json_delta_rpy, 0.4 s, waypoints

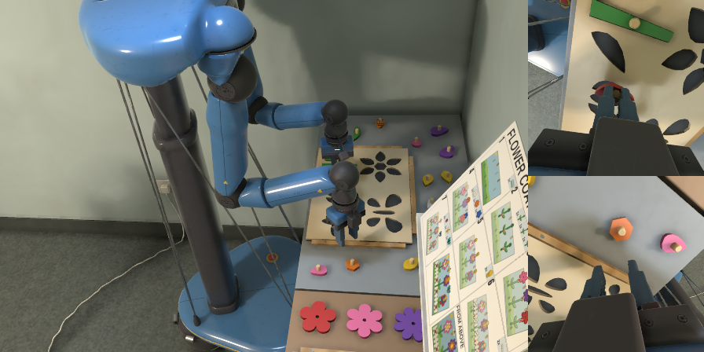R 310 -300 72, 0 0 -100, -89 -46 0, 35. L 342 -23 69, 0 0 -100, 99 -13 0, 10. Base. Camera 133 -1282 1185, -1 76 -65, 99 -9 -13

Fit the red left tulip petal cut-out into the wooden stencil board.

{"right": {"position": {"x": 0.1, "y": 0.1, "z": 0.0}}, "left": {"position": {"x": -10.5, "y": -12.3, "z": -21.4}, "rotation": {"roll": -0.3, "pitch": 0.4, "yaw": 5.7}, "grip": 0.00}, "base": {"forward": 0.2, "left": 0.1, "turn_left": 0.0}}
